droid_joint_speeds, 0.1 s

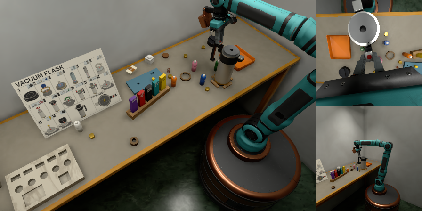R joints -15 -15 108 -1 100 -4, 438 100 249, -20 -7 -98, -33 94 0, 23. Camera -294 839 1017, 53 -28 -80, -46 -89 1

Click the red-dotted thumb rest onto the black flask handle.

[0.01, -0.01, 0.06, 0.00, -0.05, -0.01, 1.00]
